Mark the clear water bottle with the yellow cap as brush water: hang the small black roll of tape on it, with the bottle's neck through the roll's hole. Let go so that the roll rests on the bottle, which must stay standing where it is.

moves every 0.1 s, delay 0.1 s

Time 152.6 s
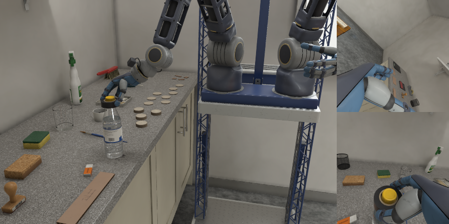C521 R450588501458580457429500570056t513509604i520578607m506576605r491536546e522482527 L586541453402487514518465592080t513510603i518411604m503411605r489410602e627474516

R501506501
R500503501
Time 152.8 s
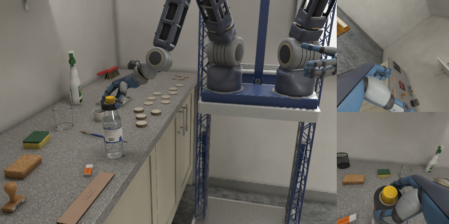C521 R450589501458580457429500570056t513509604i520578607m506576605r491536546e521483526 L586541453402487514518465592080t513510603i518411604m503411605r489410602e627474516

hold
R500499501
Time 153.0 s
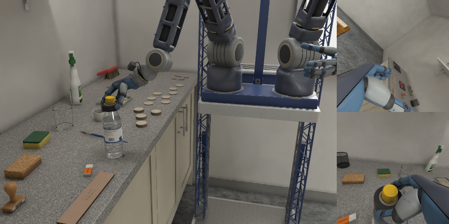C521 R450590501458580457428500570056t513509604i520578607m506576605r491536546e521483526 L586541453402487514518465592080t513510603i518411604m503411605r489410602e627474516

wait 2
Rt500507499i500499500m500493499
Rt501500500i500499500m500499500
Rt500498500i500502500m500502500
Rt500496500m500504500
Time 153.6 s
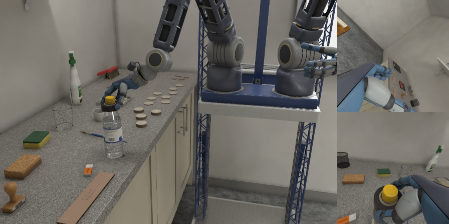C521 R450590501458580457428500570058t514507604i520578607m506576605r491536546e521483526 L586541453402487514518465592080t513510603i518411604m503411605r489410602e627474516

Rt500487500i500506499m500509500r500499502
Rt499488500i500507498r500499504
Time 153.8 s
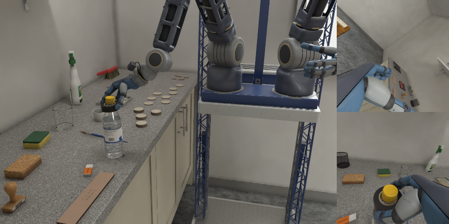C521 R450590501458580457428500570062t513505604i520580607m506579605r491536546e521483526 L586541453402487514518465592080t513510603i518411604m503411605r489410602e627474516

Ri500505499m500504500r500499504
Rt500498500i500500499r500499505
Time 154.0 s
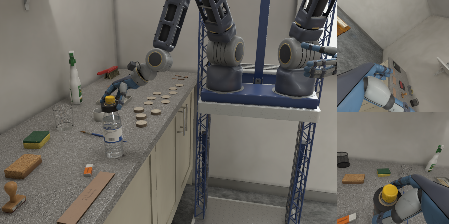C521 R450590501458580457428500570077t513495604i520585605m506585605r492535549e521483526 L586541453402487514518465592080t513510603i518411604m503411605r489410602e627474516

R503495504i500498500r500499505
R508486509
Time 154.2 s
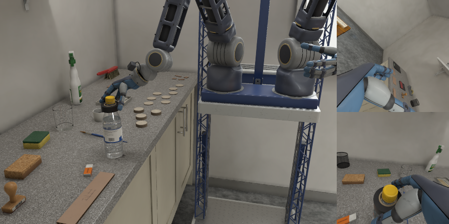C521 R450589501458580457428500570078t513494604i520584605m506585605r492534552e522482527 L586541453402487514518465592080t513510603i518411604m503411605r489410602e627474516

R514477515
R519470520r500500501
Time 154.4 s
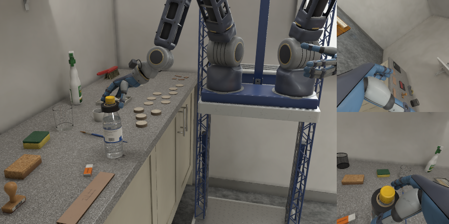C521 R452586503458580457428500570078t513494605i520584605m506585605r492534554e526478531 L586541453402487514518465592080t513510603i518411604m503411605r489410602e627474516

R523467524
R525468527
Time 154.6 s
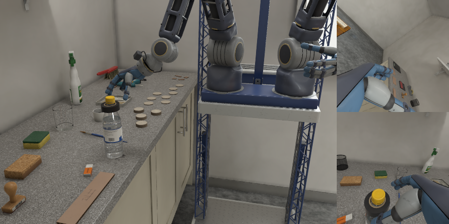C521 R457579508458580457428500570077t513494605i520584605m506585605r492534555e533473540 L586541453402487514518465592080t513510603i518411604m503411605r489410602e627474516

R523474525
R519481521
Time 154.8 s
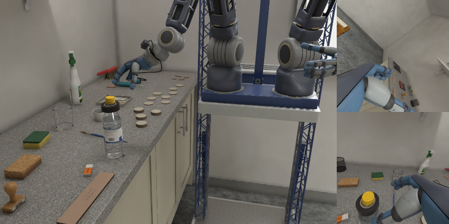C521 R462572513458580456428500570077t513494605i520584605m506585605r492534555e539470549 L586541453402487514518465592080t513510603i518411604m503411605r489410602e627474516

R513488515
R506495507
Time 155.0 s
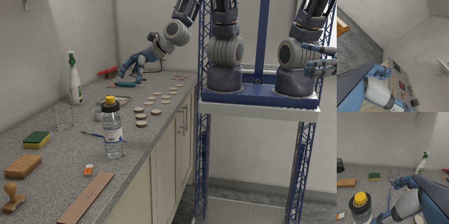C521 R466568517458580456428500570077t513494605i520584605m506585605r492534555e543468554 L586541453402487514518465592080t513510603i518411604m503411605r489410602e627474516

hold
hold
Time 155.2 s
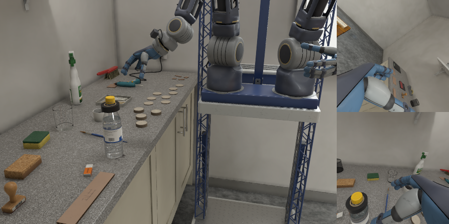C521 R467568518458580457428500570077t513494605i520584605m506585605r492534555e543468555 L586541453402487514518465592080t513510603i518411604m503411605r489410602e627474516

hold
hold
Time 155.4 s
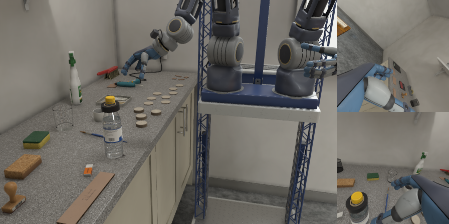C521 R467568518458580457428500570077t513494605i520584605m506585605r492534555e543468555 L586541453402487514518465592080t513510603i518411604m503411605r489410602e627474516

hold
hold
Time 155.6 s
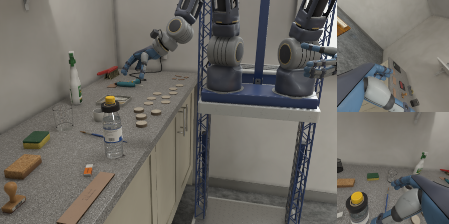C521 R467568518458580457428500570077t513494605i520584605m506585605r492534555e543468555 L586541453402487514518465592080t513510603i518411604m503411605r489410602e627474516

hold
hold
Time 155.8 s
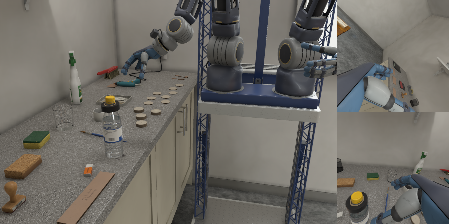C521 R467568518458580457428500570077t513494605i520584605m506585605r492534555e543468555 L586541453402487514518465592080t513510603i518411604m503411605r489410602e627474516

hold
hold
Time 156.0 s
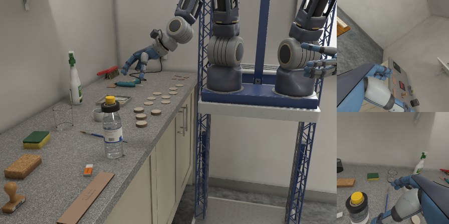C521 R467568518458580457428500570077t513494605i520584605m506585605r492534555e543468555 L586541453402487514518465592080t513510603i518411604m503411605r489410602e627474516

done
